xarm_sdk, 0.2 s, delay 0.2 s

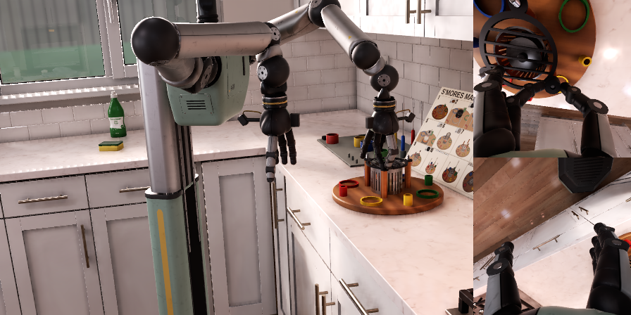R 338 -359 193, 0 0 -100, 0 100 0, 126, tips 0 -75 145, 23 74 147, 0 74 147, -23 74 147. L 575 -72 130, 0 1 -100, 53 -85 0, 22, tips 0 22 145, 23 -81 144, 0 -18 146, -23 -86 141. Base. Camera 661 -1651 573, -30 92 -26, 95 30 -7
right.set_servo_cartesian([338.2, -359.0, 192.5, 180.0, -0.1, 179.9])
right.set_gripper_position(850)
right.move_thumb(0.0, -75.3, 145.1)
right.move_index(23.0, 73.7, 146.7)
right.move_middle(0.0, 73.7, 146.7)
right.move_ring(-23.0, 73.7, 146.7)
left.set_servo_cartesian([574.6, -72.5, 129.7, -179.8, -0.2, 32.0])
left.set_gripper_position(146)
left.move_thumb(0.0, 21.6, 144.6)
left.move_index(23.0, -80.8, 144.2)
left.move_middle(0.0, -17.8, 146.3)
left.move_ring(-23.0, -86.3, 141.3)
base.move(0.0, 0.0, 0.0)

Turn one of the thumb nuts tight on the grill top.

right.set_servo_cartesian([338.2, -358.9, 192.3, 180.0, -0.2, 179.9])
right.move_index(23.0, 73.6, 146.8)
right.move_middle(0.0, 73.6, 146.8)
right.move_ring(-23.0, 73.6, 146.8)
left.set_servo_cartesian([576.1, -72.7, 129.8, -179.6, -0.1, -18.9])
left.set_gripper_position(46)
left.move_thumb(0.0, 15.6, 142.6)
left.move_index(23.0, -78.3, 144.5)
left.move_middle(0.0, -8.8, 143.3)
left.move_ring(-23.0, -79.3, 144.7)
base.move(-0.1, 0.0, 0.0)
